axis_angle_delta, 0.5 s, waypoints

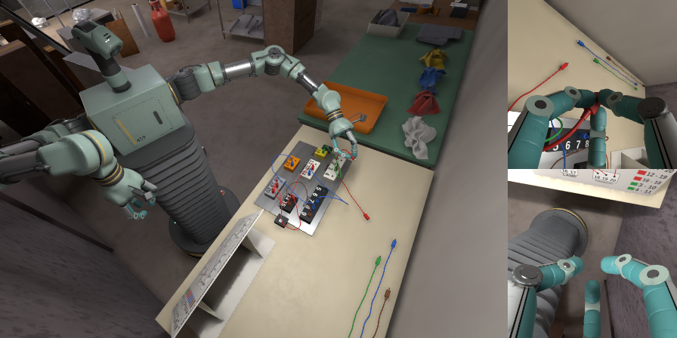R 438 -119 400, 0 0 -100, 0 -100 0, 23, tips 0 -19 146, 17 9 147, -17 10 147. L 606 596 227, 84 -21 -50, 49 -12 86, 9, tips 0 15 147, 10 1 142, -13 0 144. Base. Camera 893 12 947, -53 27 -80, 57 81 -10

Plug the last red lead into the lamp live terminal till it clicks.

right position: -0.1 -0.1 0.0; rotation: 0.81 0.50 0.30 0.3; gripper: 2.3; thumb: 0.0 0.0 0.0; index: 0.0 0.0 0.0; middle: 0.0 0.0 0.0
left position: -0.1 0.0 0.1; rotation: -0.51 0.86 0.04 0.4; gripper: 0.0; thumb: 0.0 0.0 0.0; index: -1.5 0.1 -0.8; middle: 1.7 0.1 -0.9
base: 0.0 0.0 0.0
